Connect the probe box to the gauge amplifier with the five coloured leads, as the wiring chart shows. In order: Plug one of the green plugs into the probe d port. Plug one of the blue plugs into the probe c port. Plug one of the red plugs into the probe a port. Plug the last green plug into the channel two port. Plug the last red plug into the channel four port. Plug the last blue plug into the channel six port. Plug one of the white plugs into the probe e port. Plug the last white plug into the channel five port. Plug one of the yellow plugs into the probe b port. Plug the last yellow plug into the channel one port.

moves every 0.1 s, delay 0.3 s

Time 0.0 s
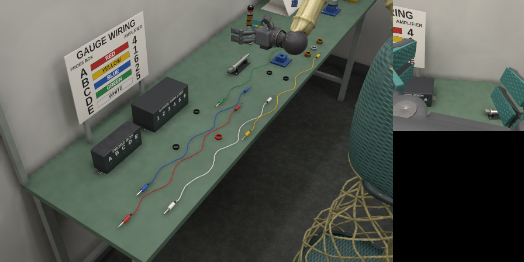C540 R546698631427513568569509572112e648613661

hold
B496500500
B485500500
B471500501
B459500501
B449500501
B443500501
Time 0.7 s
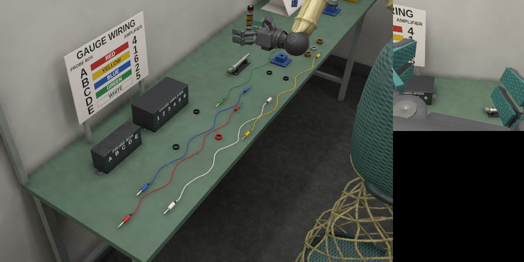C540 R551699628427514567569509572112e653613658

B441500501
B443500501
B450500501
B460500500
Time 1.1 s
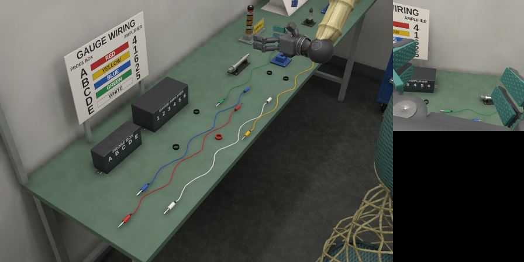C540 R571698614427513567568509572112e672613644

B473500500
R497502502 B487500501
B496500506
B500500515
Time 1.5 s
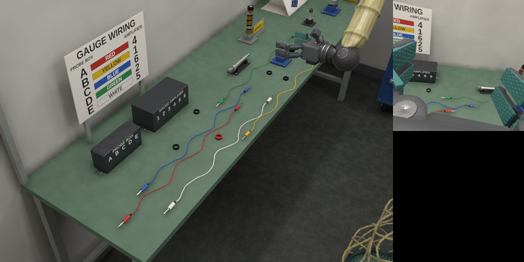C540 R585698603427513567568509573112e686613634

B501500528
R499499497 B500500540
B500500551
B501500560
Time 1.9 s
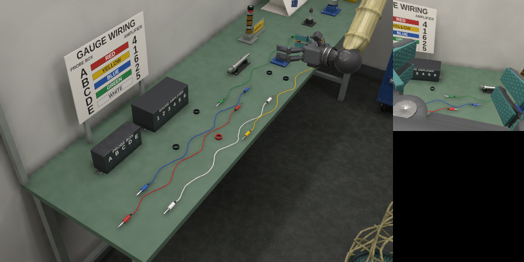C540 R581698597424513564565509576112e681613632

B501500568
R499500499 B500500573
B500500576
B500500577
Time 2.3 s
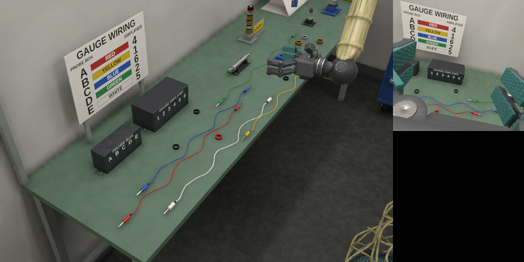C540 R566698570414513550551509586112e659613622

R500500499 B500500576
B500500574
B500500568
B500500561
